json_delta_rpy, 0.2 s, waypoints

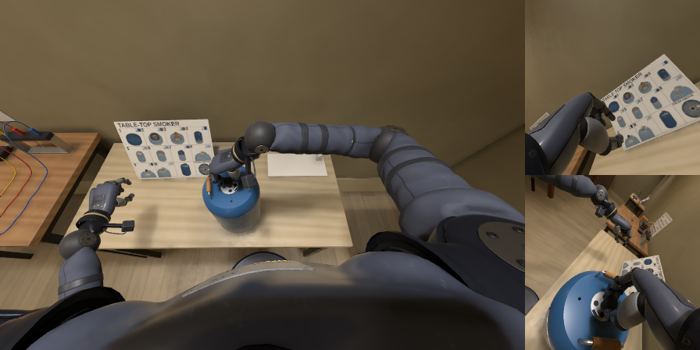R 391 52 329, 0 1 -100, 22 97 1, 19, tips 10 28 124, 26 60 125, 5 63 125, -10 43 56, -22 42 51. L 457 407 262, 58 0 -82, -82 0 -58, 17, tips 16 -25 124, 15 -69 125, 7 -44 74, -10 -40 65, -21 -40 59. Base. Head -10 60. Camera 114 -12 823, 49 -9 -87, -17 -98 0

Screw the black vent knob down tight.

{"right": {"position": {"x": 0.9, "y": -0.3, "z": -6.0}, "rotation": {"roll": -0.5, "pitch": 0.1, "yaw": -4.0}, "grip": 0.04, "thumb": {"thumb_x": 19.0, "thumb_y": 35.0, "thumb_z": -16.0}, "index": {"index_x": -4.6, "index_y": -16.7, "index_z": -6.3}, "middle": {"middle_x": 0.1, "middle_y": -16.5, "middle_z": -7.3}, "ring": {"ring_x": -0.2, "ring_y": -0.2, "ring_z": 0.1}, "little": {"little_x": 0.6, "little_y": -0.5, "little_z": 0.5}}, "left": {"position": {"x": 1.1, "y": 0.5, "z": -0.8}, "rotation": {"roll": 0.0, "pitch": 0.1, "yaw": 0.0}, "thumb": {"thumb_x": -0.1, "thumb_y": 0.8, "thumb_z": -0.4}, "index": {"index_x": -0.3, "index_y": 0.0, "index_z": -0.4}, "middle": {"middle_x": -0.1, "middle_y": -0.1, "middle_z": -0.3}, "ring": {"ring_x": -0.1, "ring_y": 0.2, "ring_z": 0.0}, "little": {"little_x": 0.3, "little_y": 0.0, "little_z": 0.0}}, "head": {"pan": 0.1, "tilt": -0.1}}
